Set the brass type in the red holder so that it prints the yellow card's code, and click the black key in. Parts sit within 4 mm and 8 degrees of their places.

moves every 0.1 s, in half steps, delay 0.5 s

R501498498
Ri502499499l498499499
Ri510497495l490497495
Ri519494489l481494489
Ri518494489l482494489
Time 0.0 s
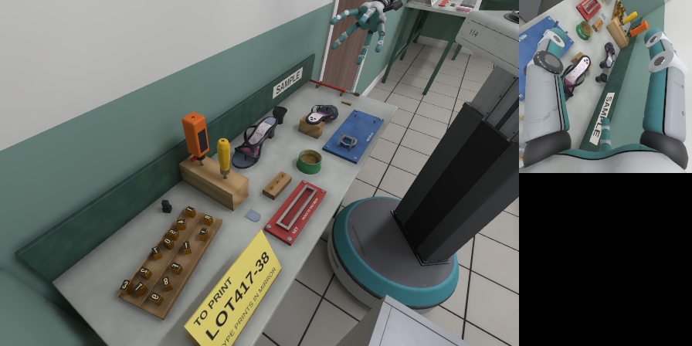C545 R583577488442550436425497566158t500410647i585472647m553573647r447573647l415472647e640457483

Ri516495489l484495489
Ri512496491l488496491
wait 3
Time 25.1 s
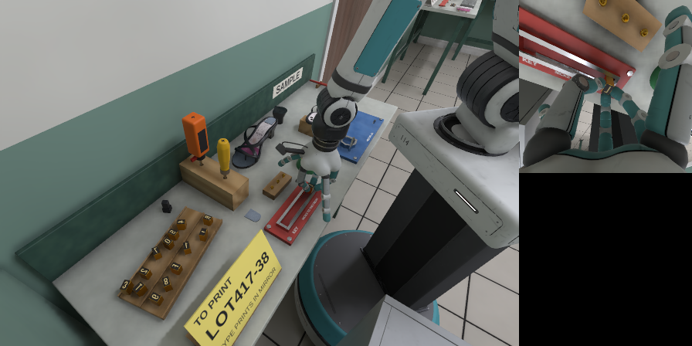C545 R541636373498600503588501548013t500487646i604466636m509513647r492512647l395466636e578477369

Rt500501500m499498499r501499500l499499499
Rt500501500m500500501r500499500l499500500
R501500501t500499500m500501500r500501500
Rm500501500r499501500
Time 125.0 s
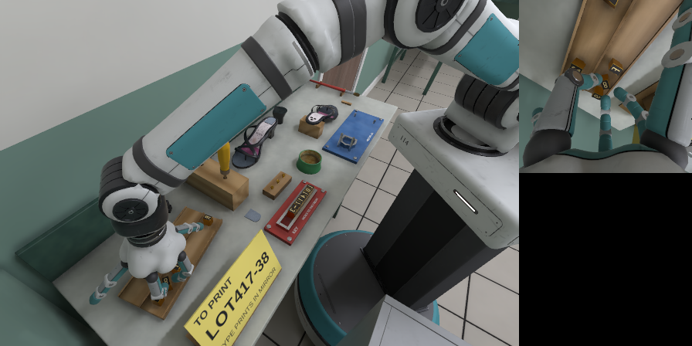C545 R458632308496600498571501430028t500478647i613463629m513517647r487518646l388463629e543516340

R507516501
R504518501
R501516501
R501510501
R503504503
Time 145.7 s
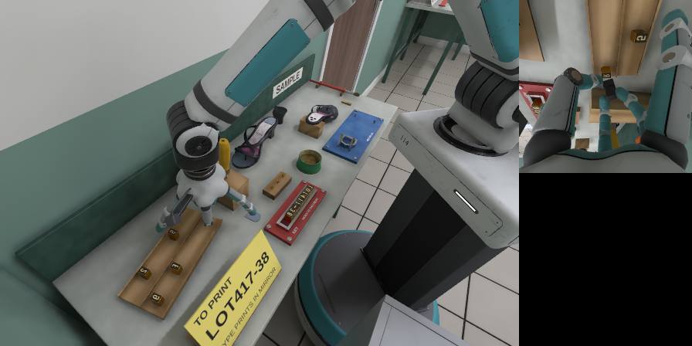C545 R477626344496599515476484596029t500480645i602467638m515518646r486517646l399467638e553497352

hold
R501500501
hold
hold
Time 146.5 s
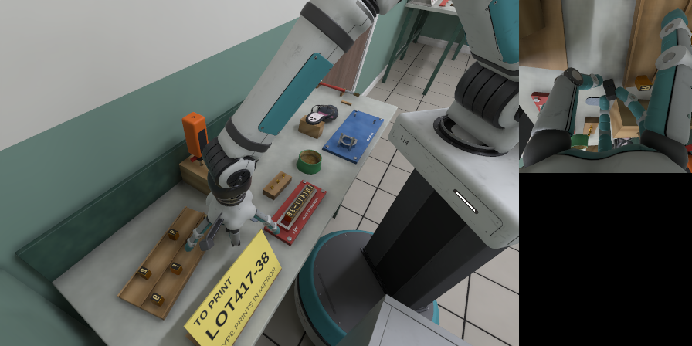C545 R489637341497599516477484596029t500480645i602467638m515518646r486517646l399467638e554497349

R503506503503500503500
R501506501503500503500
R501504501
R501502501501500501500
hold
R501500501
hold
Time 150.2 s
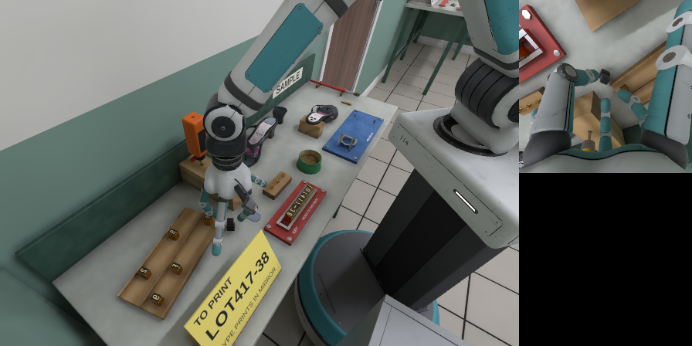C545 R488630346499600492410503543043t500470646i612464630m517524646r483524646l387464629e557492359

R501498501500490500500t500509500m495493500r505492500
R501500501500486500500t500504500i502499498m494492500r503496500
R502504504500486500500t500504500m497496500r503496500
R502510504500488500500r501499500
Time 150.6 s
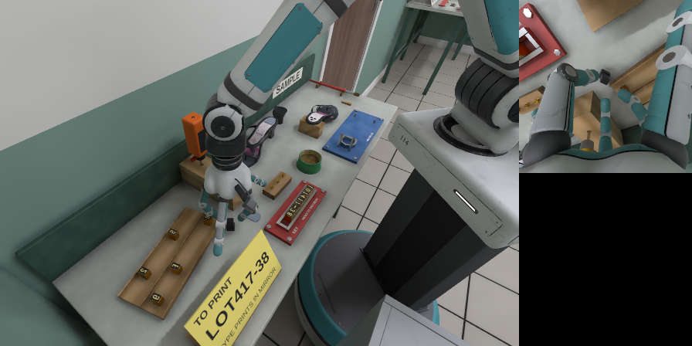C545 R488630346499600492409503542043t500470646i612464630m517524646r483524646l387464629e557492359

R501520501t500503499i500500499m499499499r502497499l502500502
R501524501t500501500i501500499m499499500r501499500l500499500
R501524501l501500500
R501522501t500502499i501500499m499498499r501498499l502501501
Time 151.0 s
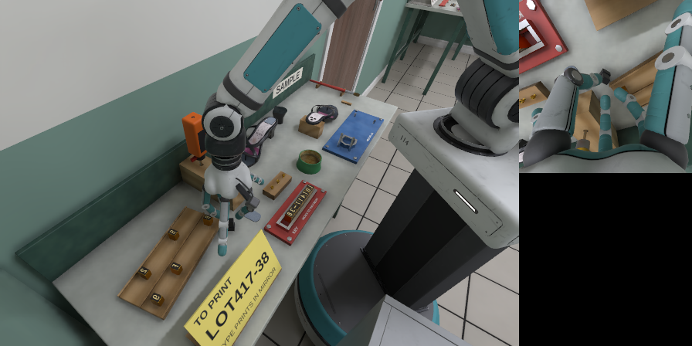C545 R488630346500600492406503534028t500478646i611464631m513517646r487518647l387464629e557493360

R501514501t500500501i503499497m500499500r500499500l499500499
R501506501t500501500m499499500r501499500l499500499
Rt500502499i501499499m499499499r501498499l502501502
Rt500501500i503499497m500500501r500500501l499500500
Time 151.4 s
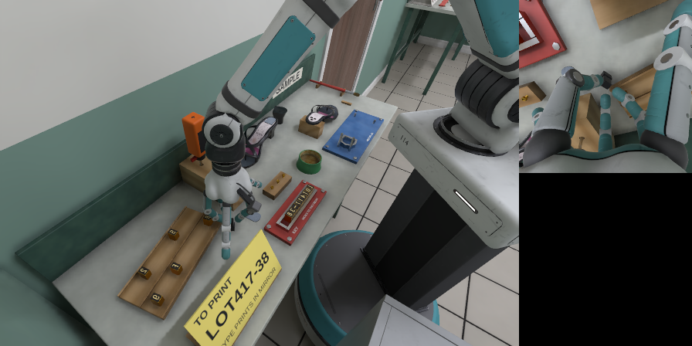C545 R488635347501600492405503530023t500480646i610464632m511516646r489516646l388463629e554495359

Ri503499497
Rr500501501
Rm499499500r501499500
Rt500504500m497496499r503495499
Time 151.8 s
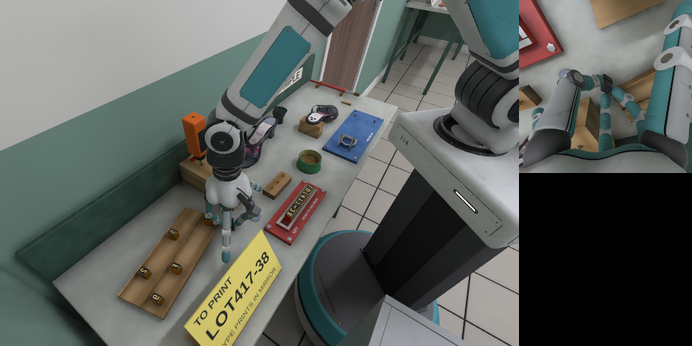C545 R488638346501600492405503530019t500482646i610464632m510514646r490514646l389464630e552497359

Rt500505500m497495499r503495499
Rt500505500m497496500r503495500
Rt500499500m500501500r503496500
Rt500502499m499498499r501499499
Rt500506497i500500499m497496497r502498497l504501503
Rt500505497i498501502m498497498r501500498l505502505
Rt500504498i498501502m498496498r501499499l506502505
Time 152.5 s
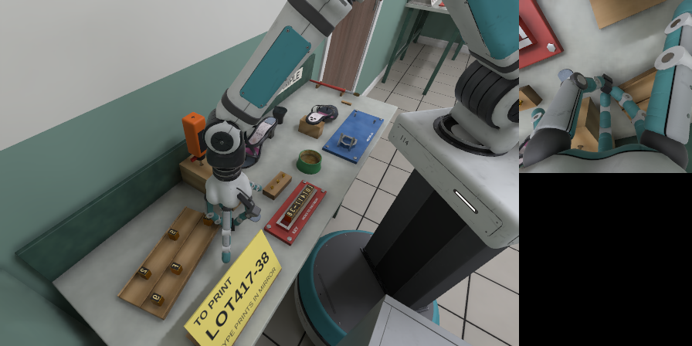C545 R488638346501600492405503530014t500485647i610464631m509513647r491511647l387463629e552497359

R501492501i499500501l506502505
R501480501499498501500l504501503
R504454501499494501500i499500501l504501503
R510428501500486500500
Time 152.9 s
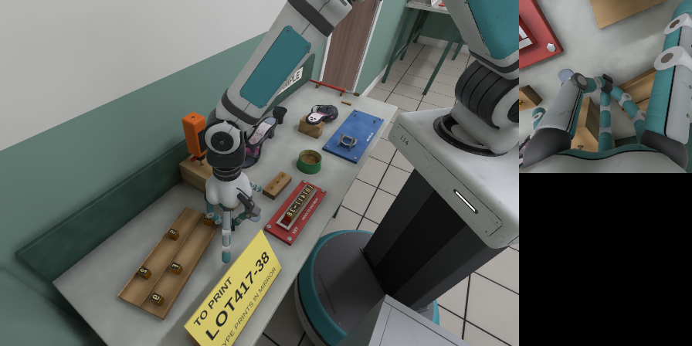C545 R488638346501600492405503530012t500485647i609464633m509513647r492510646l389464631e552497359

R523410502500470500500l503501502
R533408502499452499500l503501502
R544426502500434497500t500504498i499501501m497495498r502498499
R552452501501420499500t500505498i498501501m497495497l503501502
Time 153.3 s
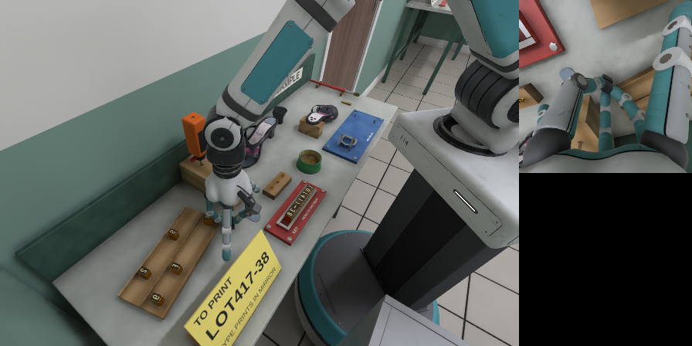C545 R488635346500600491404503529013t500485646i608465634m509513647r492510646l395466636e553496359

R555476501500416500500i498501502l503501502
R557492502500414500500
R558498501500414500500i496501503l502501501
R557498500500414497500i498500501
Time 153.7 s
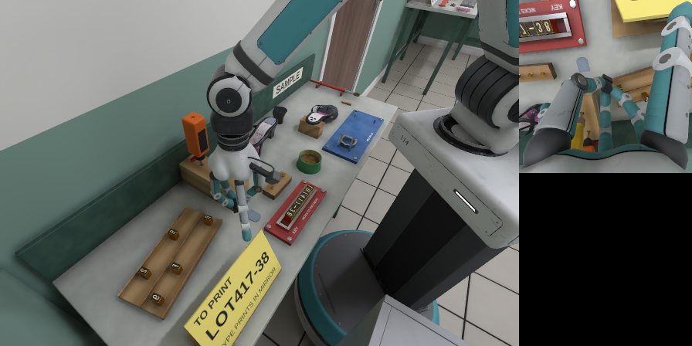C545 R493616347503600491400503500013t500485646i607465635m509513647r492510646l398467638e565486361

R555498501500414497500
R554500503500414500500i499500500
R547506502500414500500i497501502
R535516499500414500500i496502503
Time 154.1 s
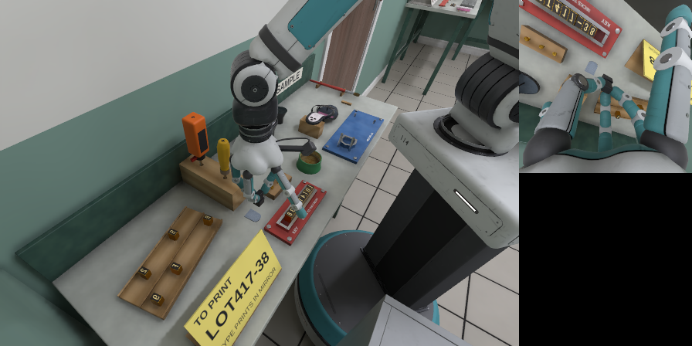C545 R506612347507600495420503439012t500486647i605466636m509512647r493510646l401468640e574480360

R521540500500416500500
R511562502500418500500
R504570501499432499500
R501562501500448500500
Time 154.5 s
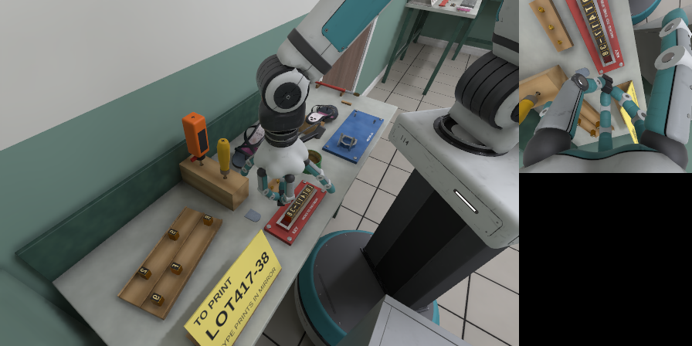C545 R518612347509600501475503403012t500486647i602466638m509512647r493510646l402469640e581476360

R501538501500468500500
R501514501499486501500
R502502504
R502500504500498500500
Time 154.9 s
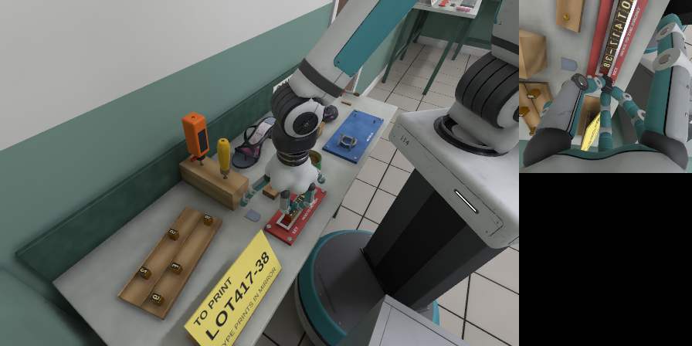C545 R522623347507600506537503407012t500486647i599468640m509512647r493510646l402469640e578478358

R501500501
hold
hold
hold
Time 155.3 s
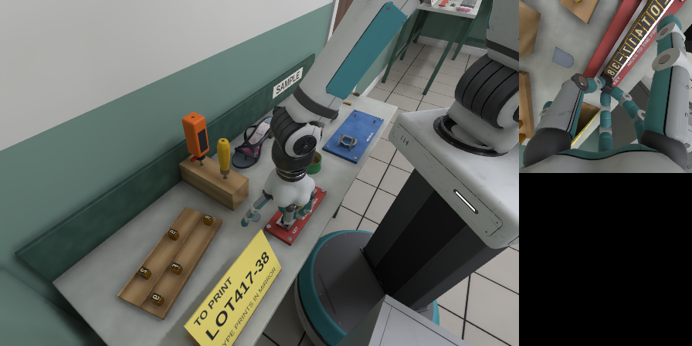C545 R522630347505600507556503417012t500486647i598468641m509512647r493510646l402469640e572482355

hold
R500498503503502500500
R500498503506504500500
R500500503506504500500
R500500503504502498500
R501500501m498494497r501499499
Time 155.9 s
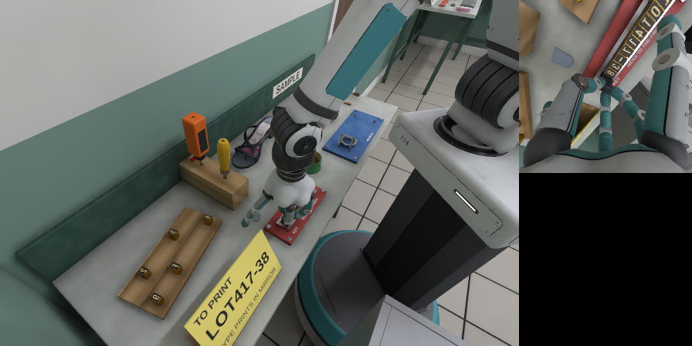C545 R522630347506600507557503418012t500486647i598468641m509512647r493510646l402469640e571482355

R501502501
R501504501
R501506501
R501508501
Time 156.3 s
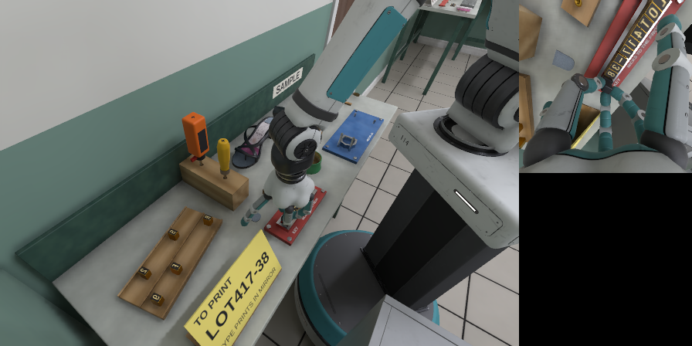C545 R522630347506599511555506416012t500486647i598468641m509512647r493510646l402469640e571482354

R501508501
R501508501
R501508501
R501506501
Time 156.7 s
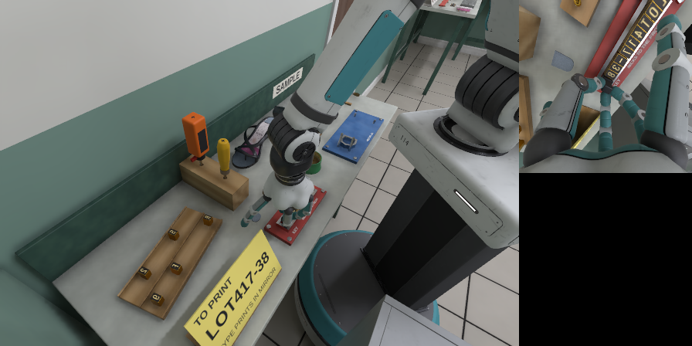C545 R522631347507599511555506416012t500486647i598468641m509512647r493510646l402469640e570483354

hold
R500500503
hold
hold
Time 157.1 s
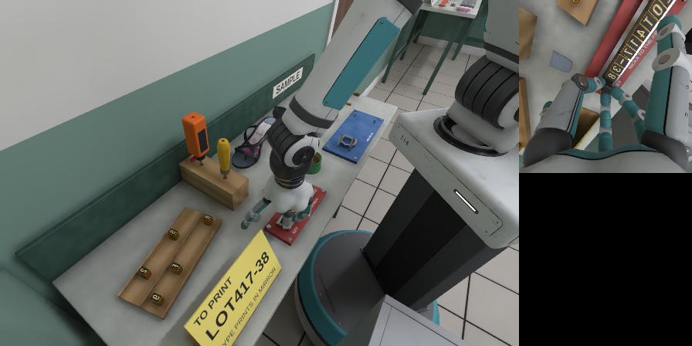C545 R522634347507599511555506416012t500486647i598468641m509512647r493510646l402469640e568484354

hold
R501498501t501510494i500500499m494490494r504495497l499499500
Rt501517489m491485489r508489492l500499500
Rt501522485i497501501m488481486r511485489l503501502
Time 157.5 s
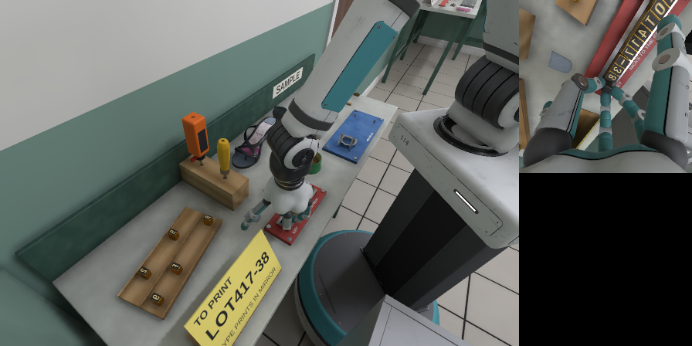C545 R522634347507599511555506416012t500486647i598468641m509512647r493510646l402469640e568485353

R501500501t501522486i495501503m487481486l504502503
R501504501t501521486r509488491l505502503
R500506503t501521486i495501503m487481486
R500510503t501521486i495502502
R501516501t501521486m487480485l503501501
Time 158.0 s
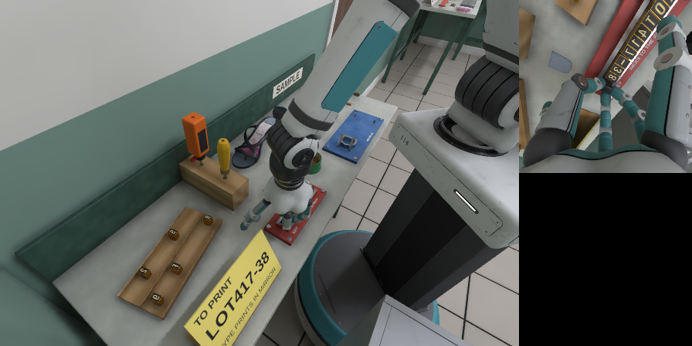C545 R522634347507599511555506416010t500487646i598468640m509512646r493509645l401468640e568485353

R501520501t501521486i498501501
R501524501m486483487r509487489l503501501
R501528501
R502530504
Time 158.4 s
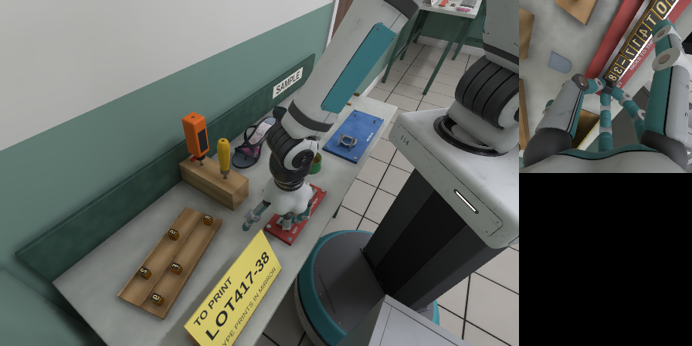C545 R521635347507599511555506416009t500488646i593469643m509512646r494508645l406470643e567485353

R502528504
hold
R504524504
hold
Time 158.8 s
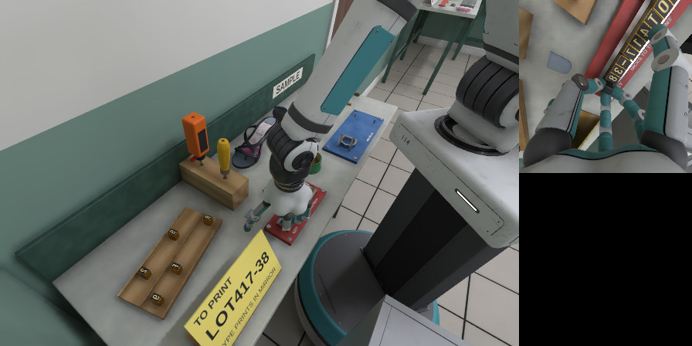C545 R521636347506599511555506416008t500488646i590471645m510511645r495507644l410471644e566486353

hold
R504522504
R504520504
R504514504
R504508504
R503502503
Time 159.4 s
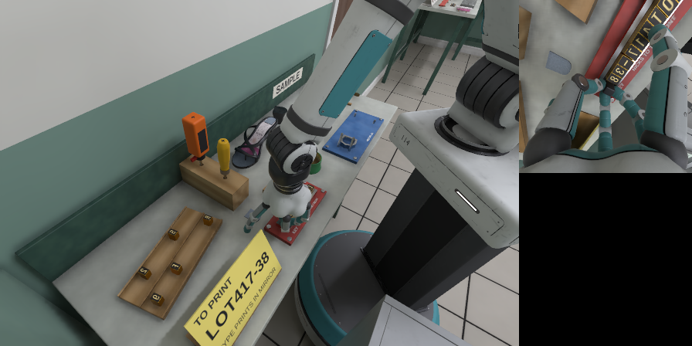C545 R521637346506599511555506416006t500488645i590471645m510512646r495505642l411471645e565486353

R503496503
R503496503
R503496503
hold
R503496503
hold
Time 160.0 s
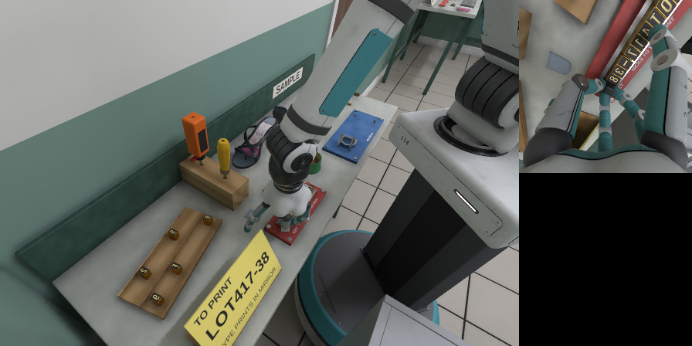C545 R521637347507599511555506416007t500488645i590471645m510512646r495505642l411471645e566486353

hold
Rt500511494m493490494r505494496
Rt500500499m500499500r500499500
Rt500499500m500501500r500501500
Rr500501499
Rt500500499m500501499r500501499
Rt500500499m501501499r500501499
Rt500497499m503503499r498503499
Rm502502500r498503500
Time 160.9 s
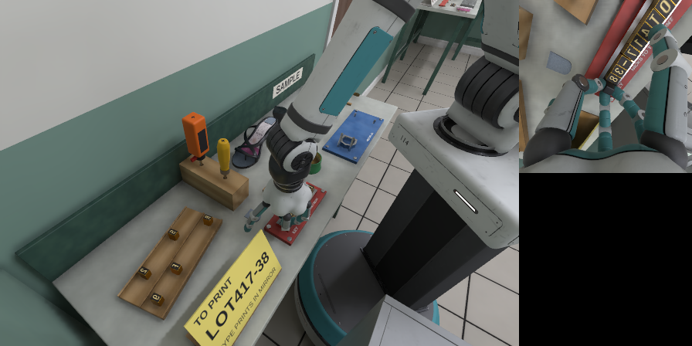C545 R521636347507599511555506417009t500487646i590471645m510513647r494505643l411471645e566485353

hold
Rt500498501i509497495r498504502l491497495
Rt500498501i513496492r498505503l484495491
Rt500498501i513496492m499500500r498505503l484495490
Ri512496492r498504502l486495490
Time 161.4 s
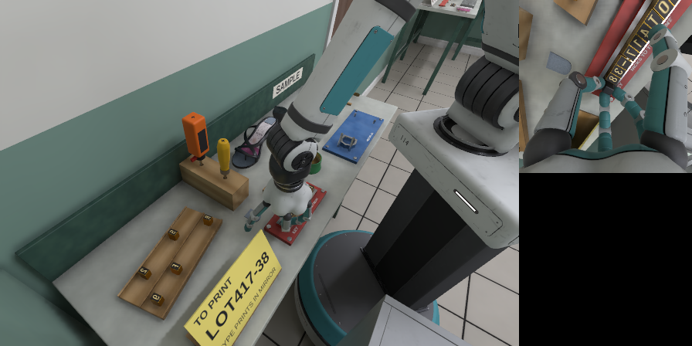C545 R522636347507599511555506416015t500484645i590471645m512515646r492508642l411471645e566485353

Ri509497494l491497493
Ri508497494r499502501l494498495
R501498501t500496500i505498495m502503500r497504500l497499497
R501496501t500492500i503499497m504506500r496507500
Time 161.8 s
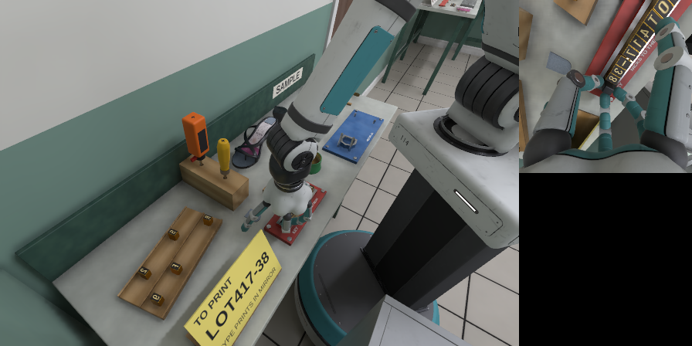C545 R521636347507599511555506416021t500482646i598468640m512516646r490512645l400468639e566485353

R503488503t500489500m506508500r494509500
R503478503t500489500i504499496m507509500r493510500l498499498
R503466503t500489500i504499496m507509500r493510500l497499497
R504454504t500489500m507510500r493510500
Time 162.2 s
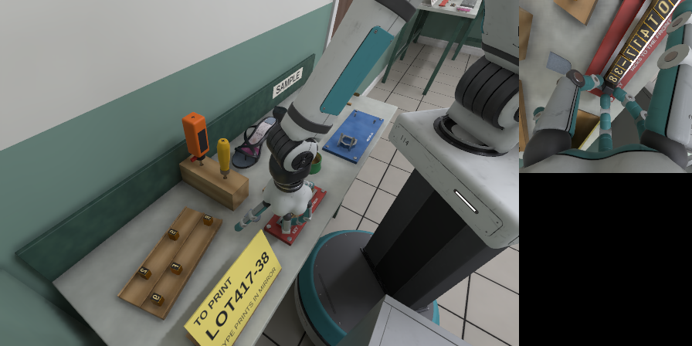C545 R521636347507599511555506416023t500481646i610464631m512516646r488516646l389464631e566485353

R506448503t500489500m507510500r493510500
R506444503499500501500t500489500m507510500r493510500
R506444503496500507500t500489500m507510500r493510500
R507444504494500513500t500489500m507510500r493509500
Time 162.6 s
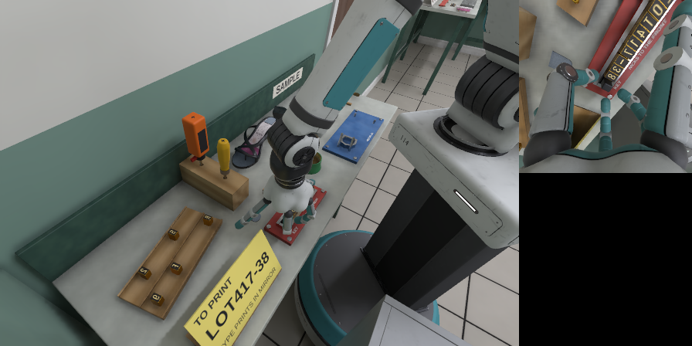C545 R522633347507599511555506416046t500468646i610464632m518525646r482525646l389464631e568484354

R507444504491500516500t500488500m507510500r493509500
R507446504488500519500t500488500m507510500r493510500
R506454505488498522500t500488500m507510500r493510500
R506464505488498522500t500489500m507510500r493510500
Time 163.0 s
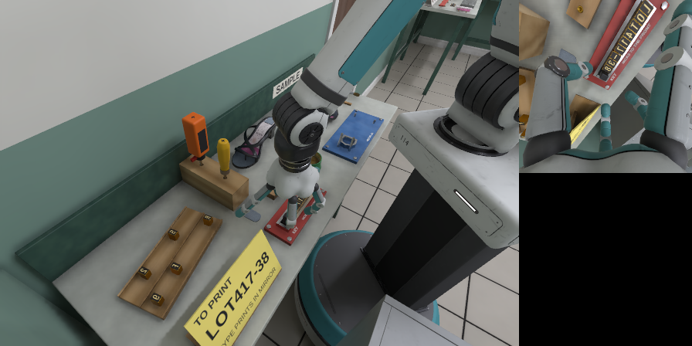C545 R523621347505599510555506416074t500455646i610464632m526536646r474537646l388464630e577478356

R506476503491500519500t500489500m507509500r493510500
R503488503492500515500t500489500m507509500r493509500
R500494503493500510500t500490500m507509500r493509500
Rt500490500m507510500r493509500
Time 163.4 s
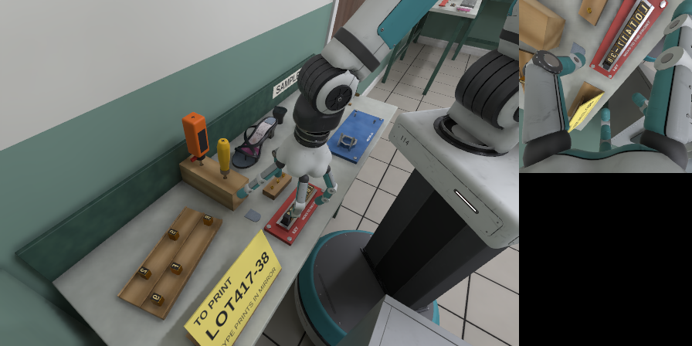C545 R523609347491600503554507416102t500440646i610464632m534548646r466548646l388464630e593472361

R501500501499500501500t500488500m507510500r493509500
Rt500488500m506508500r493509500
Rt500494501m504506500
Rt500497500r498503500
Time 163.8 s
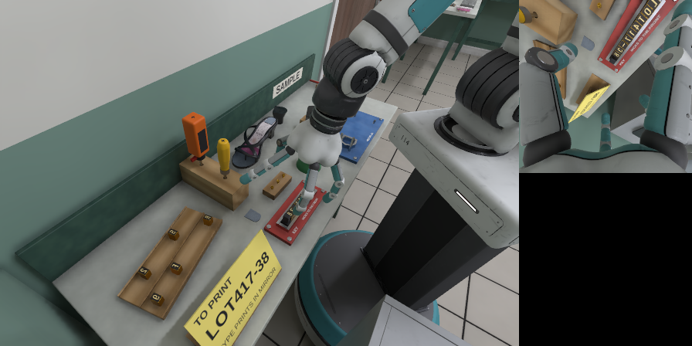C545 R524605347478597496553509416131t500426646i610464632m543559647r457559646l388464630e605469364

Rm501501500
Rt500507500i503499497m498497500r502497500l499500499
R500500500t500510500m496494500r504494500
R500502500t500512500m495492500r506492500
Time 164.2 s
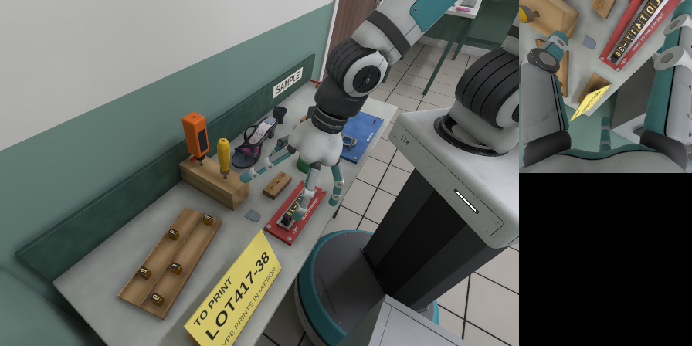C545 R524605347477597495553509416158t500411647i610464632m551571647r448571646l388464630e606469364

R500508503501498499500t500509500m494492500r506492500
R500514503501498496500t500506500m494491500r506492500l498499498
R499520501503500494500t500505500m494491500r506492500
R499522501504500493500t500504500m494491500r507491500
R499524501504498493500t500505500m494491500r507491500
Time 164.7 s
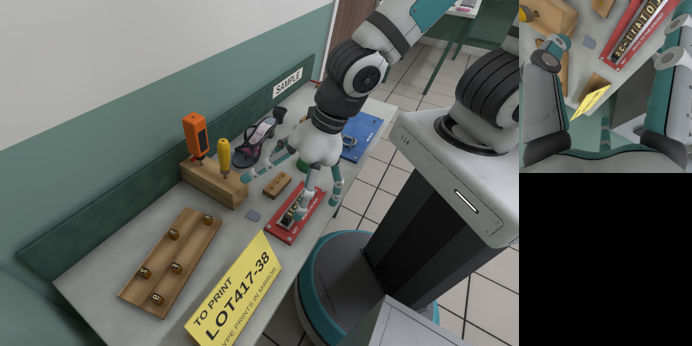C545 R524605347477597495553509416151t500419647i610464632m549568647r450568647l389464631e606469364

R499524501503500494500t500506500m493491500r507491500
R499524501503500494500t500507500m493491500r507491500
R499526501504498493500t500508500m493491500r507490500
R499526501502498491500t500508500m493491500r507490500
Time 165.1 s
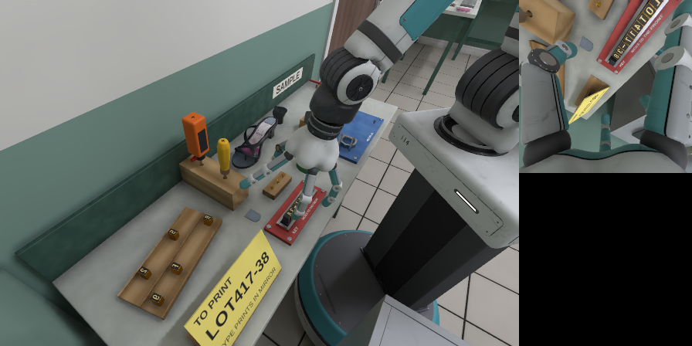C545 R524609347480598497554508416128t500427647i610464631m542558647r458558647l388464630e602470363

R499524501502500491500t500508500m493491500r507490500
R500524503504500493500t500508500m493491500r507490500
R500524503503500494500t500508500m493490500r507490500
R499524501503500494500t500509500m493490500r507490500
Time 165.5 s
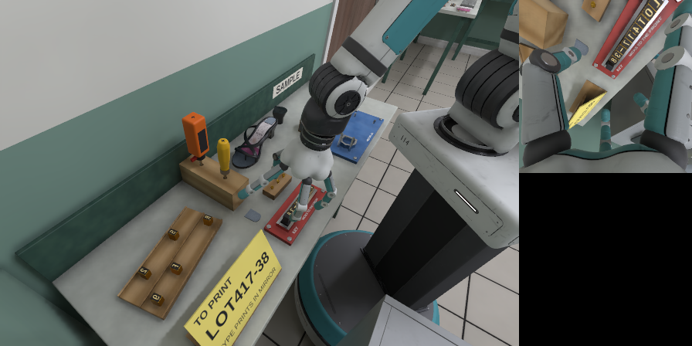C545 R523614347486599499555507417105t500435647i611464631m534547647r466547647l388464630e594472361

R499526501503498494500t500510500m493490500r507491500
R499524501504498493500t500511500m493490500r507491500
R500524503504500493500t500511499m493490499r507490499
R499524501503500494500t500511499m493490499r507490499
